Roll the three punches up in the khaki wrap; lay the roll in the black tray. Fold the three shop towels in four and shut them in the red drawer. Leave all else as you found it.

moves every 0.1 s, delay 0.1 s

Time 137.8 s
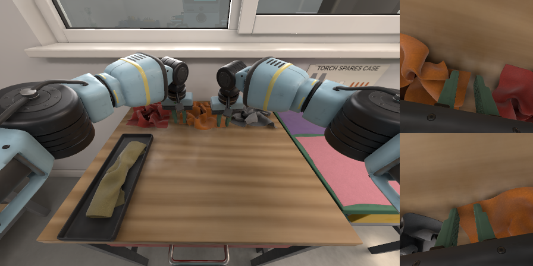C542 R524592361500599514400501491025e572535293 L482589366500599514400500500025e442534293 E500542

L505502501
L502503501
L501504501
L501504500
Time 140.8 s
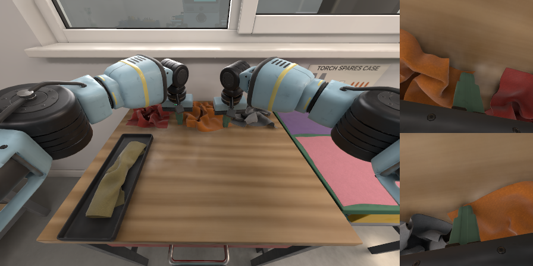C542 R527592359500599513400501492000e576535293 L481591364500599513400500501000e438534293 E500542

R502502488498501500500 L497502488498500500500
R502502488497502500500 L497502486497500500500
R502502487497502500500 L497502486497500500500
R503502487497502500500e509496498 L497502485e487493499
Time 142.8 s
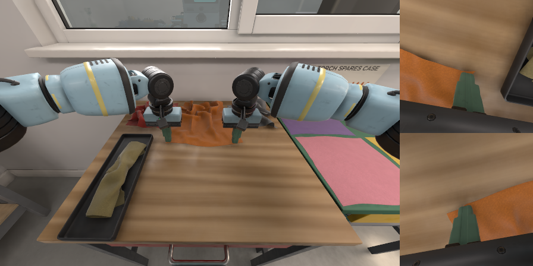C542 R533592338500600500400500501000e592534288 L473591340500600500400500501000e414529289 E500542

R500502500500500500510 L499502499500500500510
R500498500500498500507 L499498499500500500507
R500494500500496500509 L500495500499500501516e502494499
R500494500500494500500e500493499 L504494500
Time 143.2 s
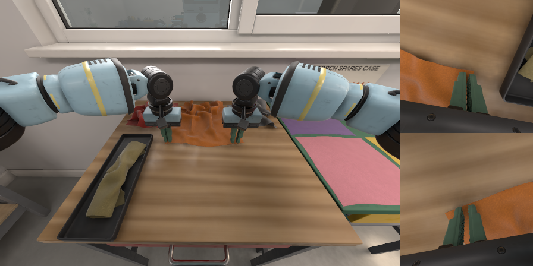C542 R533591338500600500400500498004e592534288 L472590339500600500400500501008e414528288 E500542

R500497500500493500528 L507496500500501500524
R500498500500492500500 L508499500500503500500
R500499500500492500536 L510500499500503500510
R501500500500493500500 L510499499500503500500
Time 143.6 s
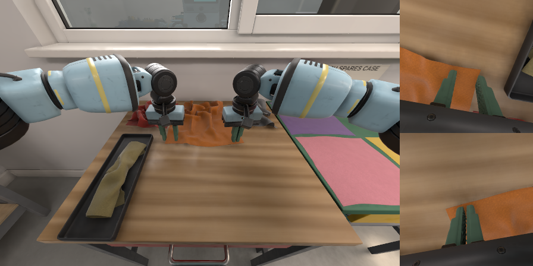C542 R533590338500600500401500486014e592532288 L476589339500600500400500504040e417527289 E500542

R501500500500495500500 L507500499
R500501500
R499503500 L501502500
R500504500 L500504500
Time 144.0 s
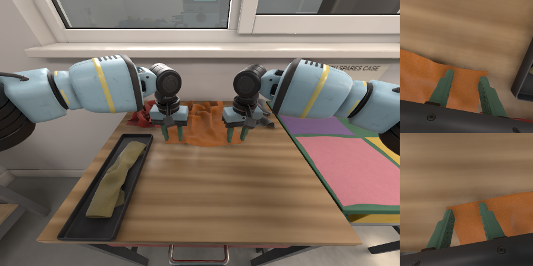C542 R533591338500600500402500482040e592533288 L478590339500600500400500505040e419528289 E500542

R500505500 L500506500
R500505500 L500505500
R500504500 L500504500
R500503500
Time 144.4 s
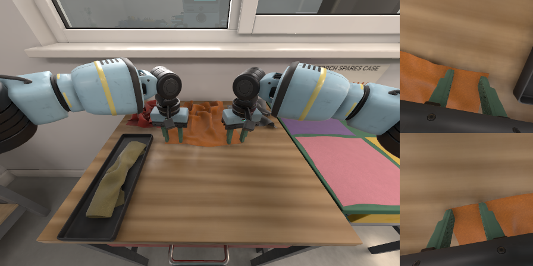C542 R533592338500600500402500482040e592534288 L478591339500600500400500505040e419529290 E500542

hold
hold
R499503500500500500492 L501502500500501500492
R498503500500500500490 L502502500500501500490
R497503499 L503502500
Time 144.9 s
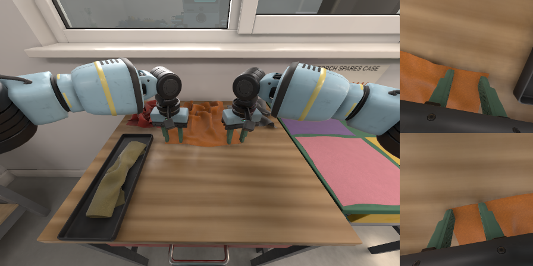C542 R533592338500600500402500482030e592534288 L478591339500600500400500506032e419529290 E500542

R497503499500500500491 L502502500500500500492
R497503499 L503502500
R498503500499500500497 L502502500500500501496
R497503500 L502502500
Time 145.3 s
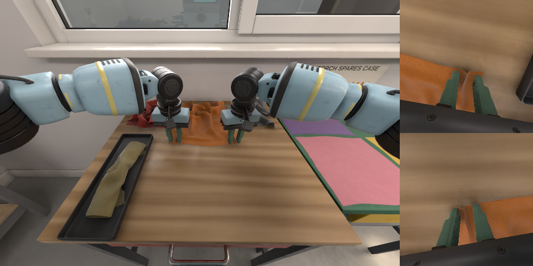C542 R532592337500600500402500482019e591534289 L479591339500600500400500506019e420529290 E500542

R497503500500500500494 L502502500500500500495
R497503500 L502502500
R498503500500500500496 L502502500500500500496
R498503499 L503502500
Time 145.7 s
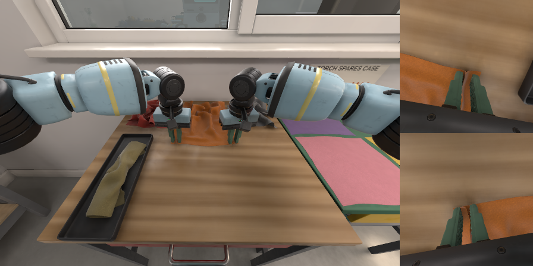C542 R531592337501600500402501482010e590534289 L480591339500600500400500506010e420529290 E500542

R498503499500500501496 L502502501500500500497
R497503500 L502502501
R497503500 L502502500499500500495
R497503500 L503502500
